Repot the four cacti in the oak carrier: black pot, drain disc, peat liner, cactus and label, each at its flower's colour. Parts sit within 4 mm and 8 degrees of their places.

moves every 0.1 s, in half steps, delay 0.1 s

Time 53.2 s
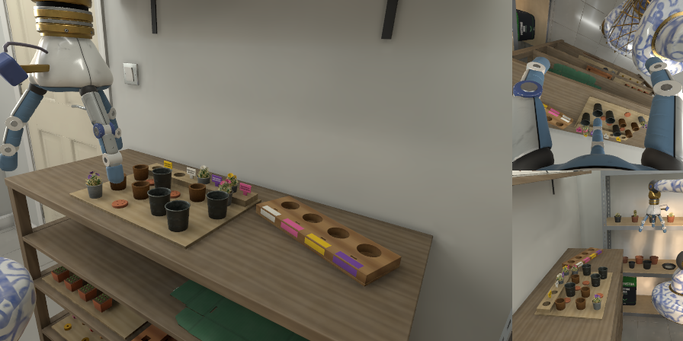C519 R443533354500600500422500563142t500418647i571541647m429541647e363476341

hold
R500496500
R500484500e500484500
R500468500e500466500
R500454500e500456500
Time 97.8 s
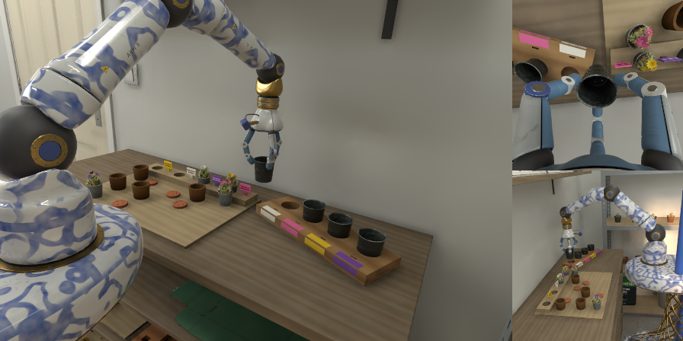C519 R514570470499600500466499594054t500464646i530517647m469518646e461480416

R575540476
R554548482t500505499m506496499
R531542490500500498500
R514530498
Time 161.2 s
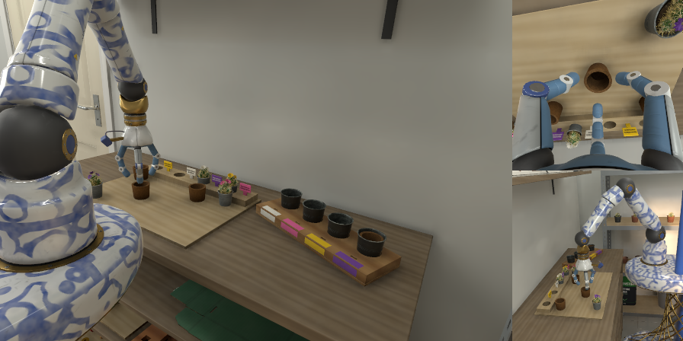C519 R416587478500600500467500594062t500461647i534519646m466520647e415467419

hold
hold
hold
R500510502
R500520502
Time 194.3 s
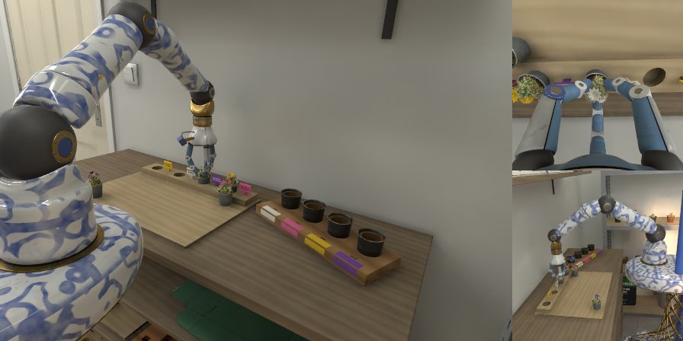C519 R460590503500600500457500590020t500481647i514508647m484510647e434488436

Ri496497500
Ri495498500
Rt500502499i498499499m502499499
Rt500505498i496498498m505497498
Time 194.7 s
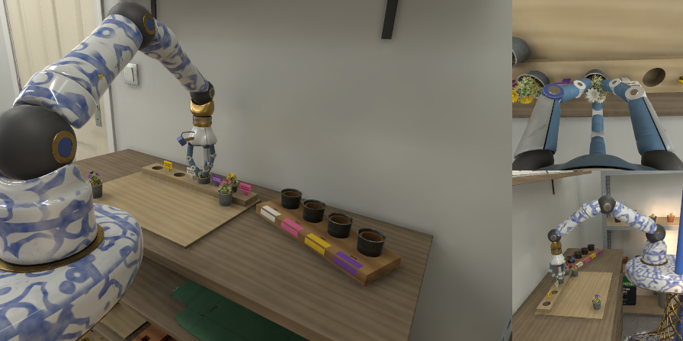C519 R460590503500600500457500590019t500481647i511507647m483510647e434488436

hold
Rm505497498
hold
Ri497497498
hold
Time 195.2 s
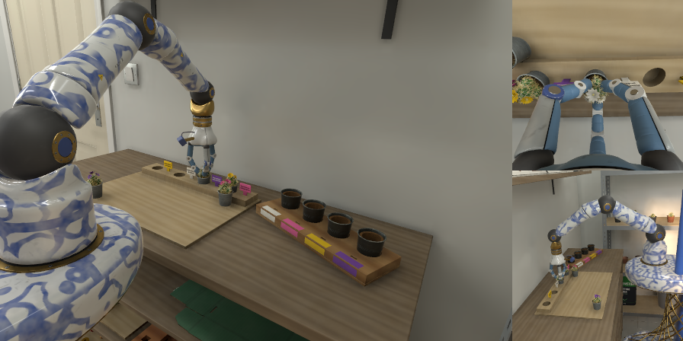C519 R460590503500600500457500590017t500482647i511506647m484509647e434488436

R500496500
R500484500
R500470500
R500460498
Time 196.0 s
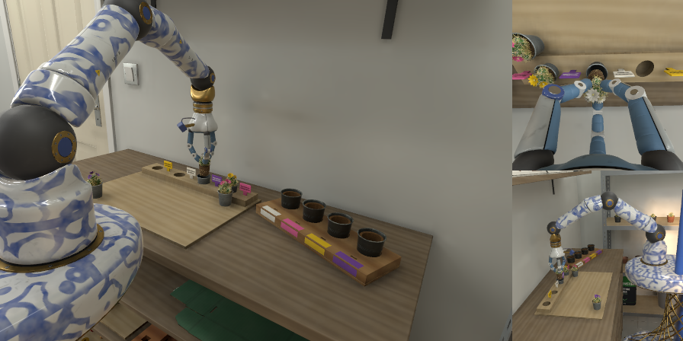C519 R461576502500600500457500590017t500482647i511506647m484510647e433482432

R554446470
R578458457498504500500i496498498m505496498
R591470451t500505498i495497497
R598480448500504500500
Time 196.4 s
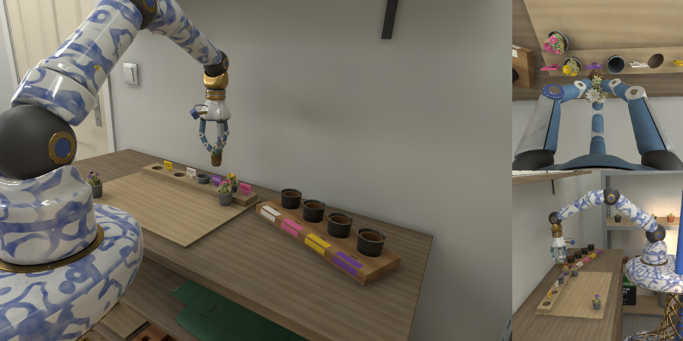C519 R476567494500600500459500591017t500482647i511506647m484509647e439477426

R598488448500506500500t500504499
R598494446500506500500i497498498m504497498
R598498448500504500500
R598500448500504500500
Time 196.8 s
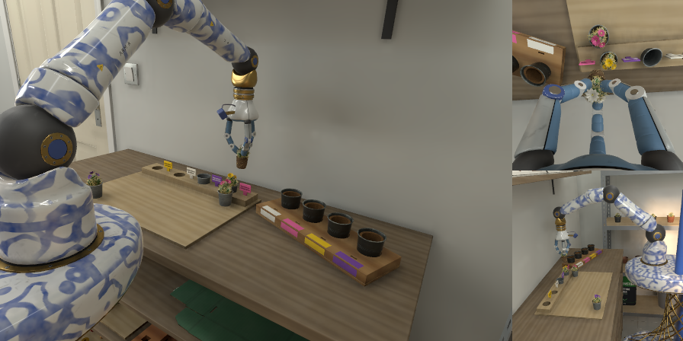C519 R497566483499600500462499592017t500482647i511506646m484509647e449477422

R598502448500506498500
R596506446498506498500
R594508448e546526494
R585516454500504500500
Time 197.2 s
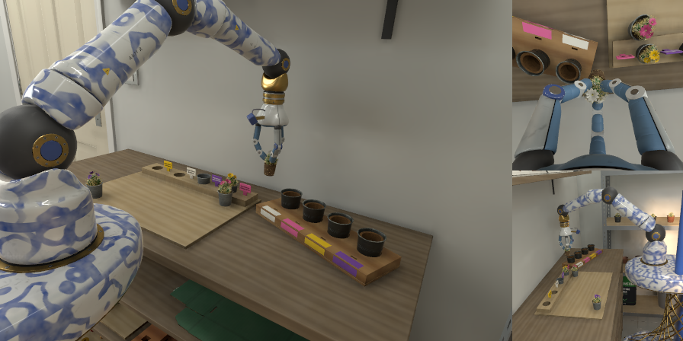C519 R517567472500600500465500594017t500482647i511506646m484509647e460481419

R572520462
R548520475
R526520487
R509514494
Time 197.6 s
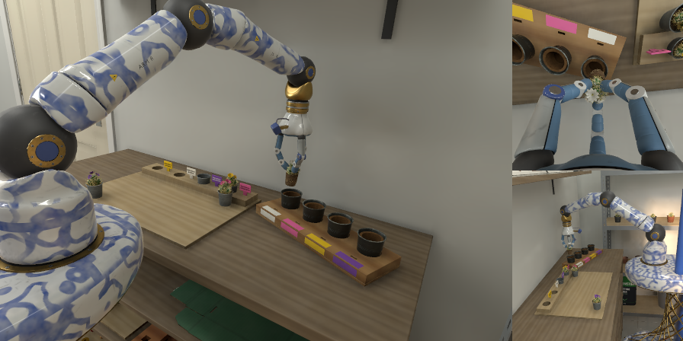C519 R528571466499600500466500594017t500482647i511506646m484509647e466486418

hold
hold
R500500500
hold
hold
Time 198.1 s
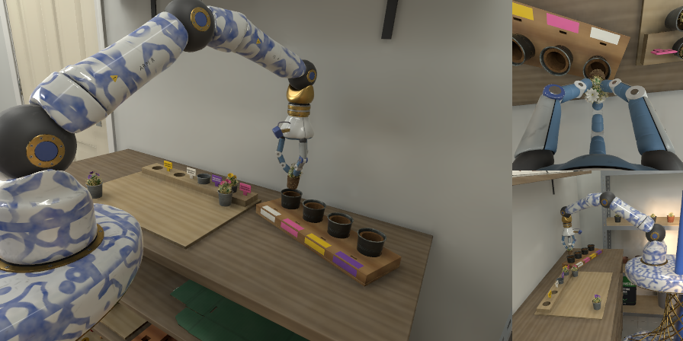C519 R529572466500600500466500594017t500482647i511506646m484509647e467487418

hold
R500514500
R500532498
R500550498
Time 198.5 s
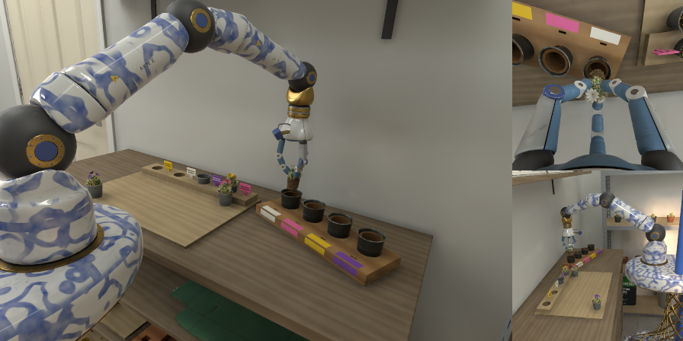C519 R529575466500600500466500594017t500482647i511506646m484509647e467488418

R500556500
R500546500
R500532500t500503498i498499499m503497498
R498516498t500501500i499500500m501499500
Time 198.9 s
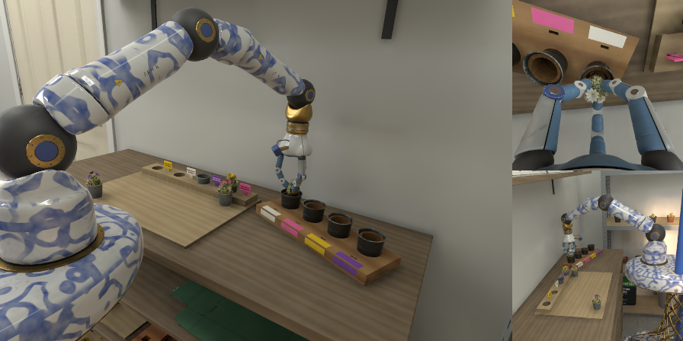C519 R529585466500600500466500594017t500482647i511506646m484509647e469491420

Rt500499500i501500500m499500500
R500500500t500498500i501501500m499501500
Rt500498500i502501500m498501500
Rt500497500i502501500m498501500
Rt500495500i506504500m495503500
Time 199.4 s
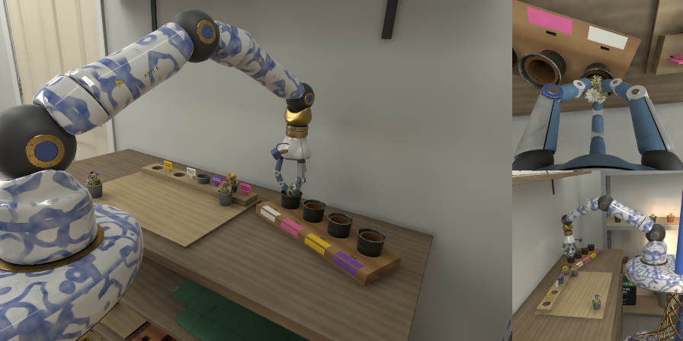C519 R529586465500600500466500594021t500480647i513507646m482510647e469492420

Rt500494500i509505500m495503500
Ri508505500
Rm498501500
hold
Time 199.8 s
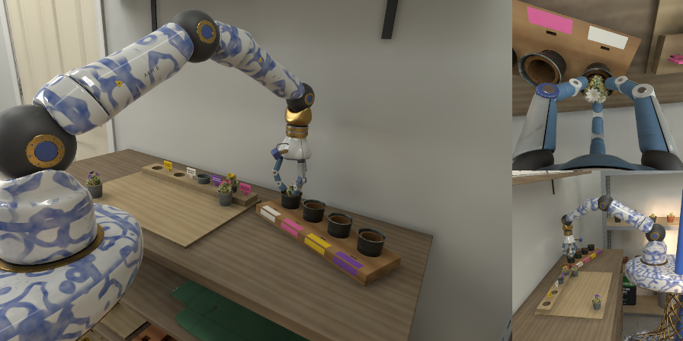C519 R529586465500600500466500594035t500474647i521512646m477513647e469492420

hold
hold
hold
R500482500
R496464503t500498500i502501500m498501500
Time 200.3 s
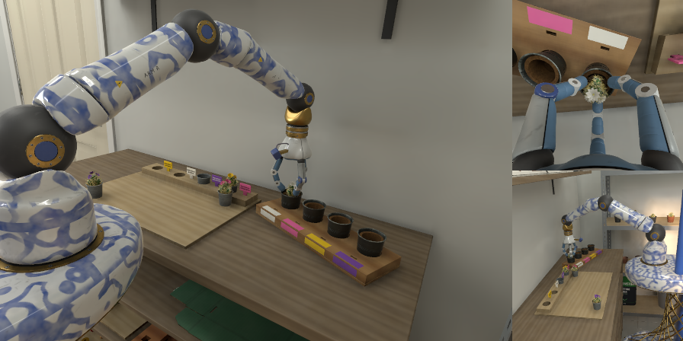C519 R529585465500600500466500594036t500474647i522513647m477513647e469491420

R479452510t500497500i503502500m497502500
R457452520
R429460533500498500500
R408472543500496500500
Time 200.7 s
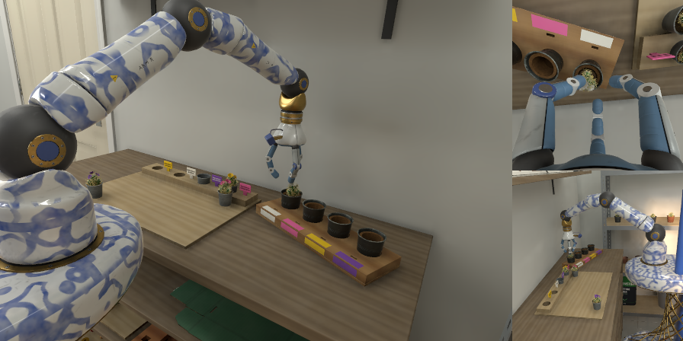C519 R520575470500600500466500594042t500471647i525515647m474515647e462484419

R399486547500494500500
R397494549500494500500
R397502549500496500500e445486520
R399510549498496502500e447492522
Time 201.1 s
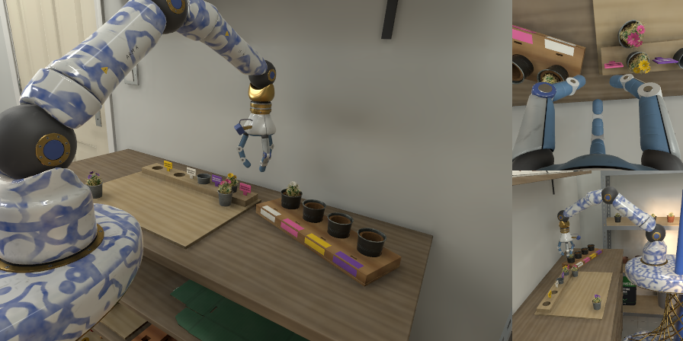C519 R499574480501600500462500593043t500471647i525515647m474515647e450478422

R410520543500496502500e459500522
R429528535500496500500
R455530520
R477528510
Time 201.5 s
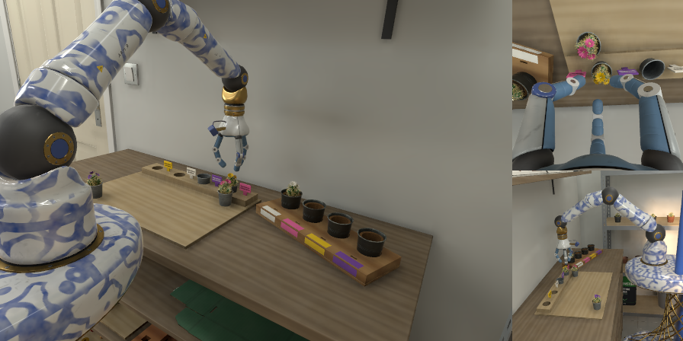C519 R483579487501600500460501592043t500471647i525515647m474515647e443479426

R492518503
R498508502
hold
hold
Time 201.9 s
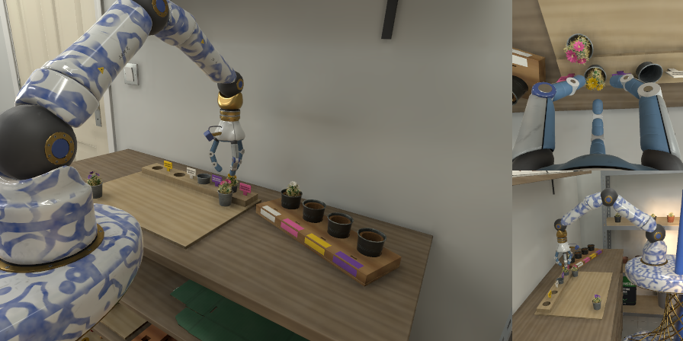C519 R482581488500600500460500592043t500471647i525515647m474515647e443480427

hold
R502512500500496500500
R504524501500494500500
R506530501
R504530499500498500500
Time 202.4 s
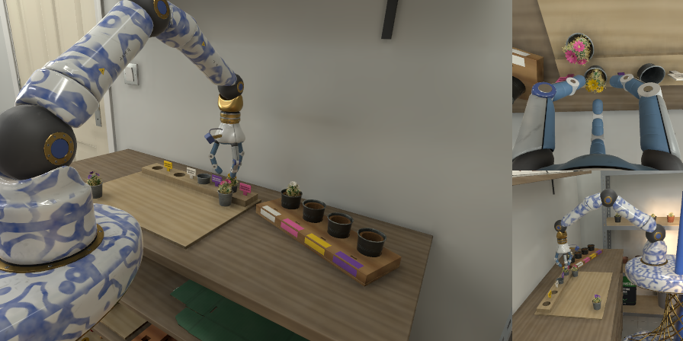C519 R483585488500600500458500591043t500471647i525515647m474515647e444482429

R502526500
R500520500
hold
R500502498
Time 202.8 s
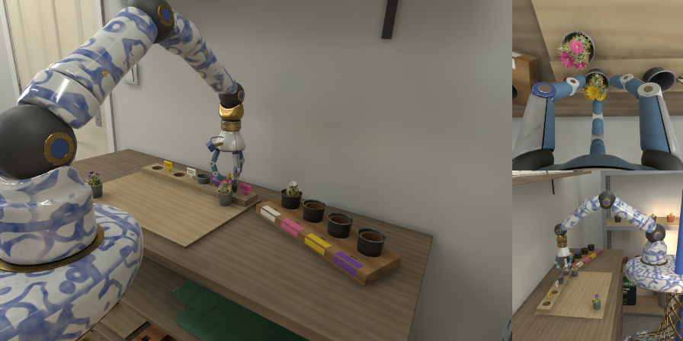C519 R483590488500600500457500590043t500471647i525515647m474515647e445484430

hold
Rt500506500i496497500m505497500
hold
Rt500506500i496497500
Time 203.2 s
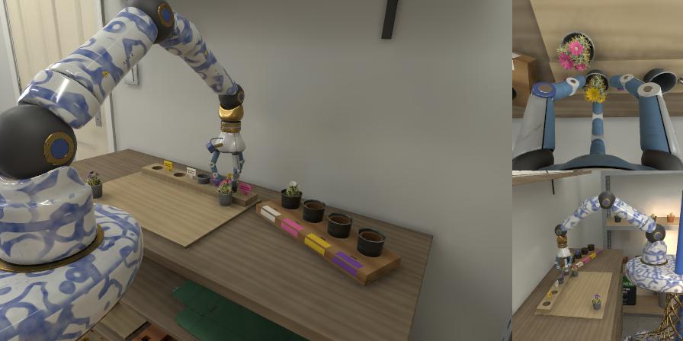C519 R483590488500600500457500590039t500473647i524514647m476514647e445484430

Rt500506500i496498500m505497500
Rt500506500i496498500m505497500
Rt500506500i496498500m505497500
Rt500506500i496498500m505497500
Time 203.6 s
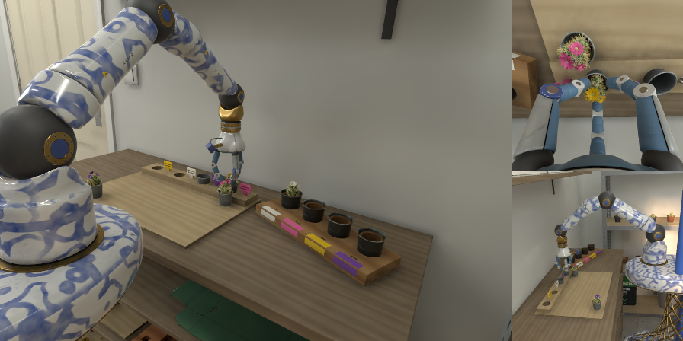C519 R483590488500600500457500590026t500481647i519511647m482511647e445484430

Rt500506500i496498500m505497500
Rt500501499i496498500m501499499
Ri495497500
hold
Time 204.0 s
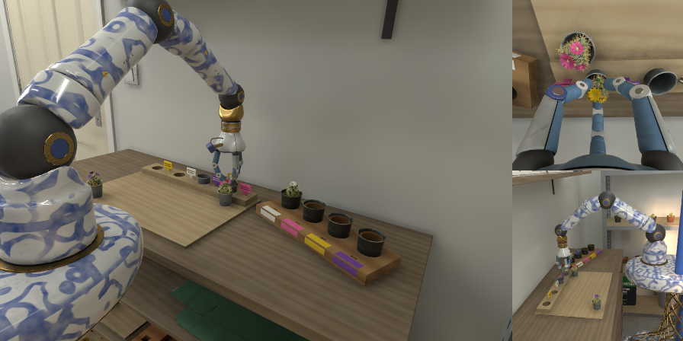C519 R483590488500600500457500590020t500483648i515509647m484510648e445484430

Ri495497500
Rt500503499i498499499m503498499
Rt500506498i495497497m507496497
Rt500505498i497498498m506497498
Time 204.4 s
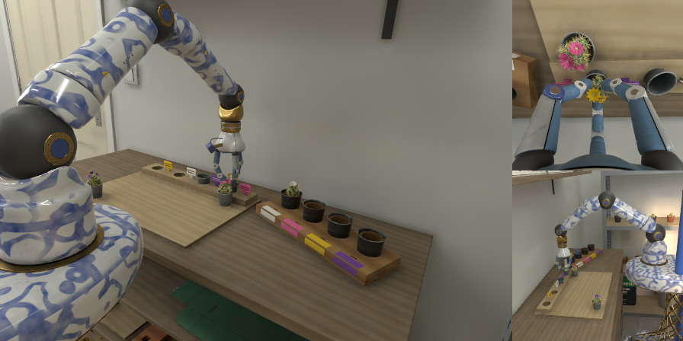C519 R483590488500600500457500590018t500482647i512507647m483510647e445484430

Ri497498498m505497498
hold
Ri496498498m504496498
hold
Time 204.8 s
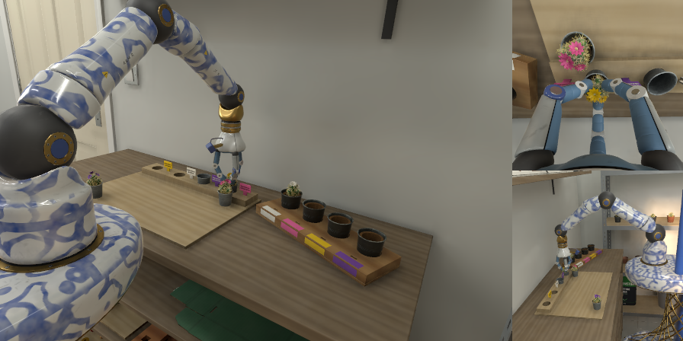C519 R483590488500600500457500590017t500483647i513507647m484510647e445484430

R500492500
R500478500
R500466500
R500460500
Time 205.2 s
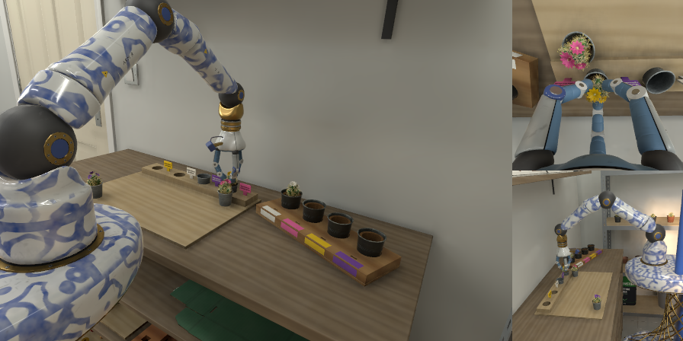C519 R483587488500600500457500590017t500483647i513507647m484510647e444482429

R502454500
R504448497
R512444490
R526440477
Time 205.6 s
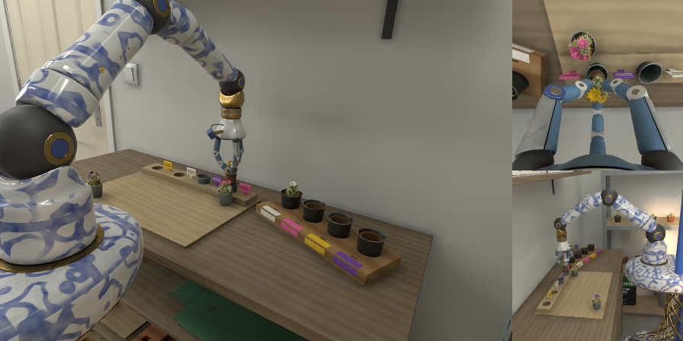C519 R484577488500600500457500590017t500483647i513507647m484510647e444478425

R544444464i496497497
R560454449500502502500t500505498i495497497m505495497
R572466438
R580478435500504500500
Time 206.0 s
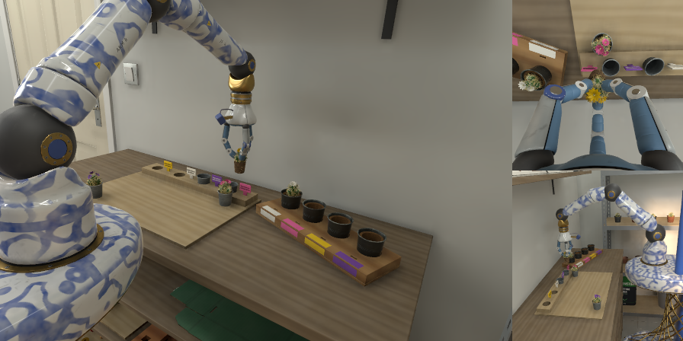C519 R494566479500600500458500591017t500483647i512507646m484509647e448473418

R579488433
R579494433498504500500e531500480
R583496430498504500500e533504482
R583498430500504500500e537508481
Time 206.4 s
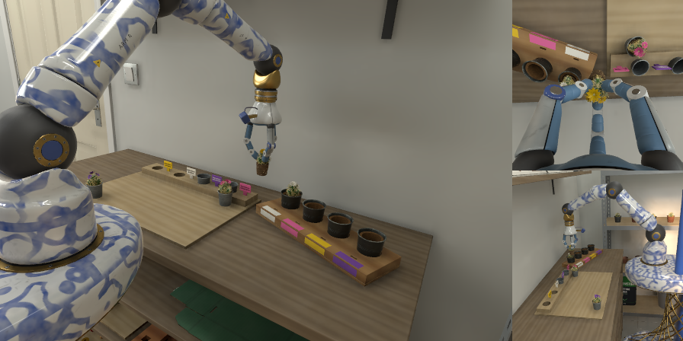C519 R511564465500600500460500592017t500483647i512507646m484509647e455473413

R581500430500504500500
R581500430500506498500
R581500432
R583502432500504500500
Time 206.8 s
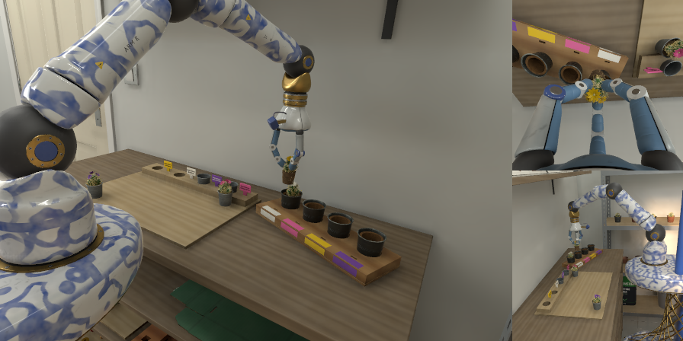C519 R529564450500600500464500593017t500483647i512507646m484509647e464476408

R581506432500504500500
R581510432
R574514438500502498500
R564522448
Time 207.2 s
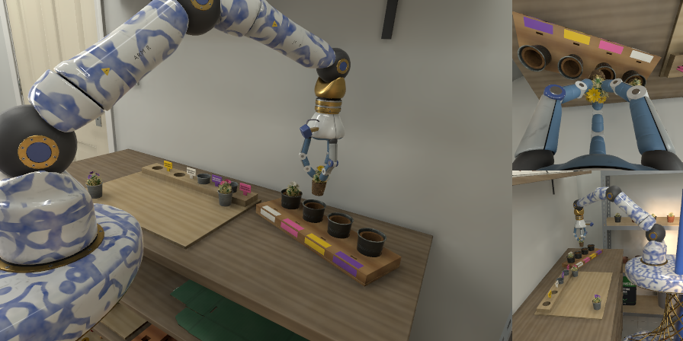C519 R546565436500600500465500594017t500483647i512507646m484509646e475482403

R544526464500502498500
R525526479
R510518490
R504510497
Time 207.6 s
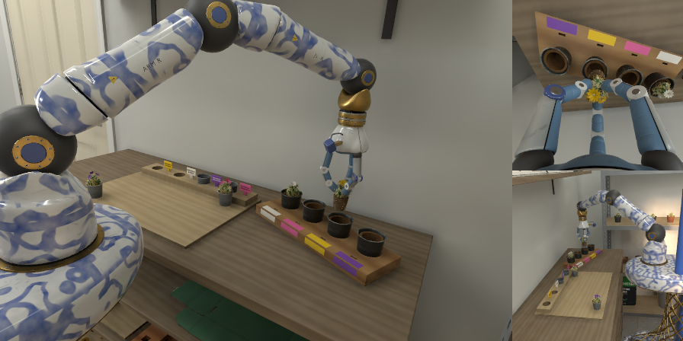C519 R554571429500600500466500594017t500483647i512507646m484509646e480487402

hold
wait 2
Ri496497498
hold
hold
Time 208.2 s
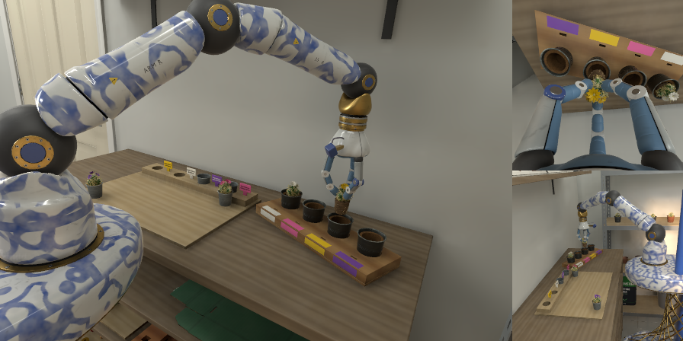C519 R554572429501600500466500594017t500483647i512507646m484509646e480487402

R502514500
R504532501
R504548501
R502554502
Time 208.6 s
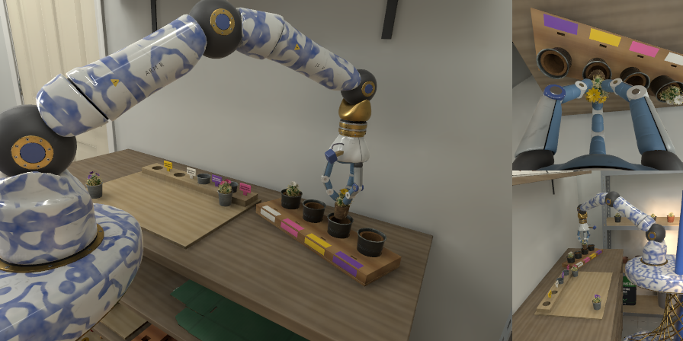C519 R555578429500600500466500594017t500483647i512507646m484509646e482490402

R500548500
R500534500500500500500t500504498i497498498m504497498
Rt500501500i499499500m501499500
R500504498t500499500i501500500m499500500
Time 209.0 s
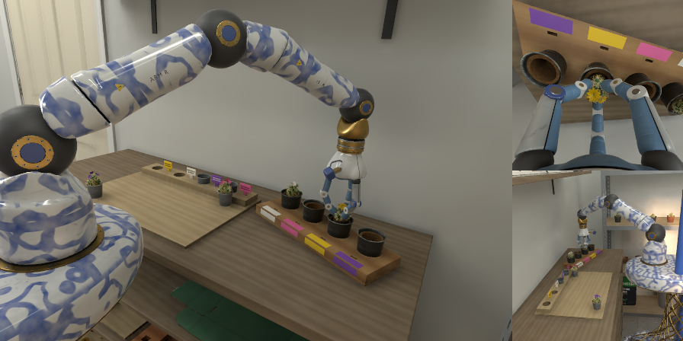C519 R555585429500600500466500594018t500483647i513507646m484510647e483493403

Rt500499500i501501500m499501500
Rt500498500i502501500m498501500
Rt500498500i502501500m498501500
Rt500494500i506504500m495502500
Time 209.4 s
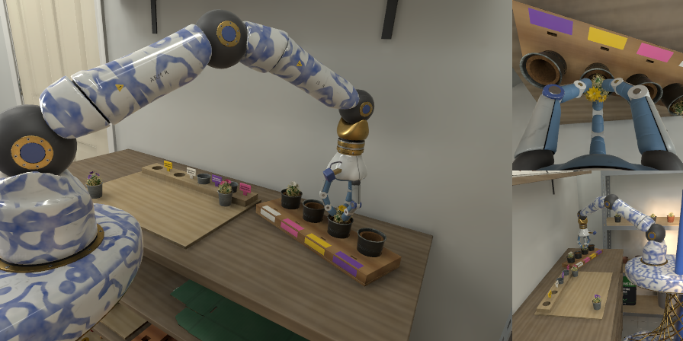C519 R555585429500600500466500594022t500481647i514508646m482511647e483493403

Rt500493500i508505500m495503500
hold
hold
hold
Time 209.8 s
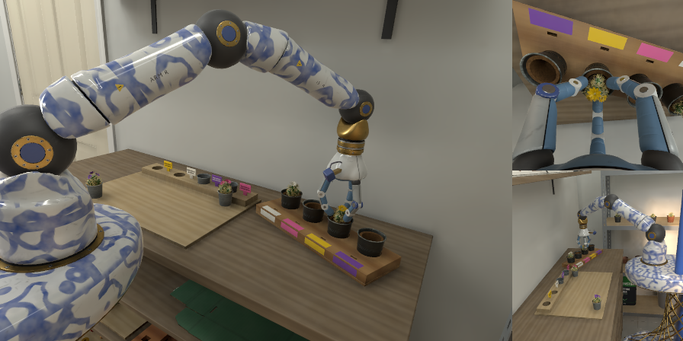C519 R555585429500600500466500594036t500474647i522513646m477513647e483493403

hold
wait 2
R500484500
R496468503t500498499i502501500m499501499
R479458506t500497499i503502500m497501499
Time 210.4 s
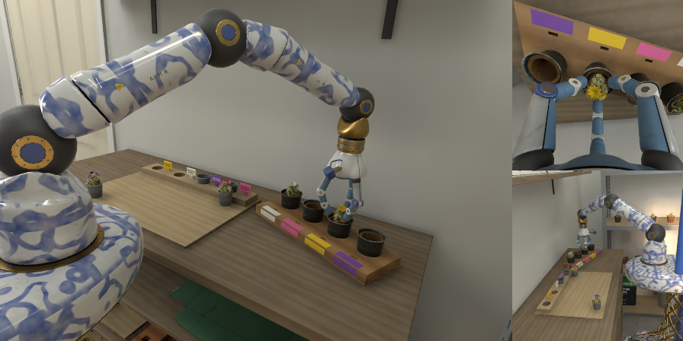C519 R555582429500600500466500594037t500473647i523513646m477514647e482491403

R459456511m497501500
R433464520t500498500e447442512
R411474526e435438514
R397482529
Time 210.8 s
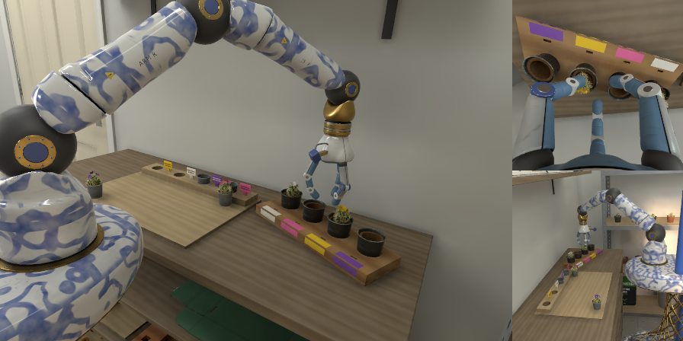C519 R542575433501600500466500594043t500471646i525515647m474515647e472480404

R394488529
R394494531
R396498531
R396500531500500502500
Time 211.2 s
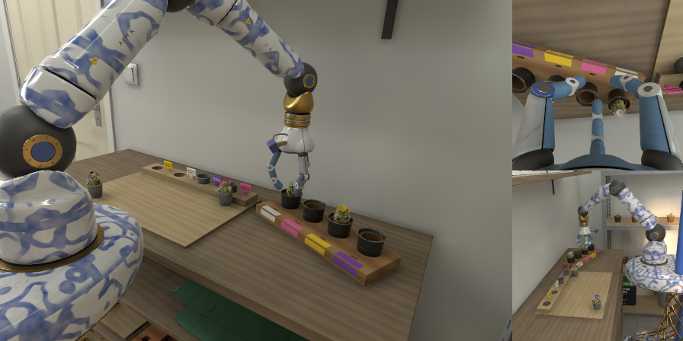C519 R520573439501600500467500594043t500471646i525515647m474515647e458469404

R394500529
R394500529
R396500531
R396500531
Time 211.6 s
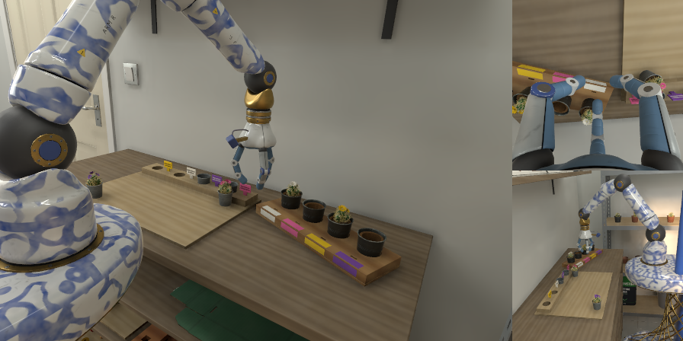C519 R497573446501600500467500594043t500471646i525515647m474515647e446462403

R396498531
R396498529
R396500531
R396500531e453490500
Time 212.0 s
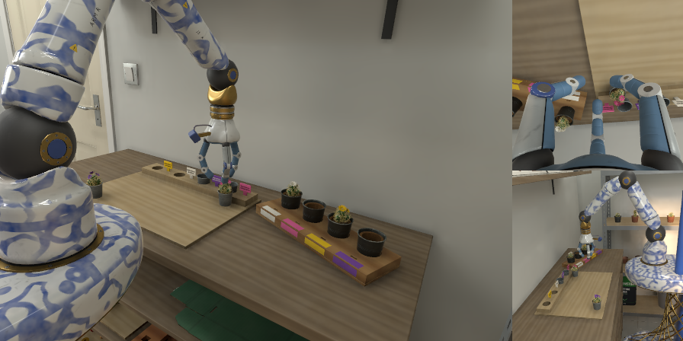C519 R475573452501600500467500594043t500471646i525515647m474515647e436459402

R396500531
R396500531
R396500531
R396500529
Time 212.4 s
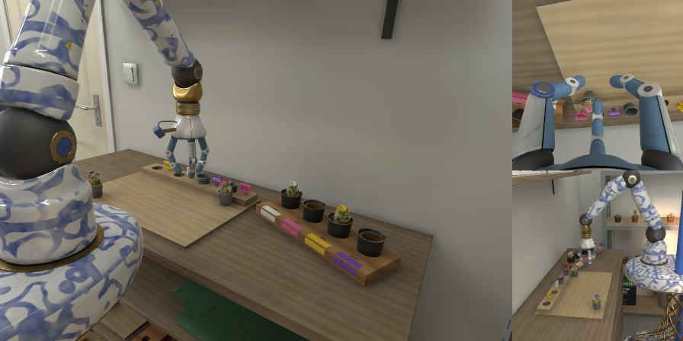C519 R453573459500600500467500594043t500471646i525515647m474515647e427457402

R396498529
R396498531
R396500531
R396502531
